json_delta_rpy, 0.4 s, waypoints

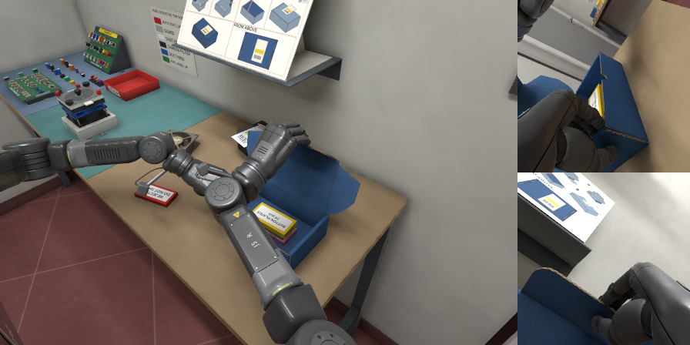R 653 -51 242, 91 0 -41, 41 1 91, 0, tips 15 38 124, 21 52 126, 4 52 125, -13 52 122, -28 55 110. L 533 64 54, 38 -23 -89, -3 97 -26, 6, tips 15 -35 124, 21 -54 125, 4 -57 125, -12 -60 122, -27 -52 109. Base. Camera 167 -395 643, 56 52 -64, 66 -75 -3

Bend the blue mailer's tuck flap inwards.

{"right": {"position": {"x": 10.9, "y": -0.5, "z": -22.0}, "rotation": {"roll": 0.6, "pitch": -11.2, "yaw": -0.2}, "thumb": {"thumb_x": 0.1, "thumb_y": 1.1, "thumb_z": -0.5}, "index": {"index_x": 0.0, "index_y": -0.5, "index_z": -0.5}, "middle": {"middle_x": -0.1, "middle_y": 0.0, "middle_z": -0.6}, "ring": {"ring_x": 0.0, "ring_y": 0.1, "ring_z": 0.0}, "little": {"little_x": -0.1, "little_y": -0.6, "little_z": -0.1}}, "left": {"position": {"x": -0.1, "y": -0.1, "z": -0.5}, "rotation": {"roll": 0.2, "pitch": 0.2, "yaw": 0.5}, "grip": 0.00, "thumb": {"thumb_x": 1.1, "thumb_y": -13.7, "thumb_z": -4.8}, "index": {"index_x": -0.5, "index_y": 7.1, "index_z": -2.8}, "middle": {"middle_x": -0.7, "middle_y": 4.1, "middle_z": -1.8}, "ring": {"ring_x": -0.2, "ring_y": 1.9, "ring_z": -0.6}, "little": {"little_x": -0.8, "little_y": -1.4, "little_z": 0.0}}, "base": {"forward": 0.1, "left": 0.5, "turn_left": 0.0}}
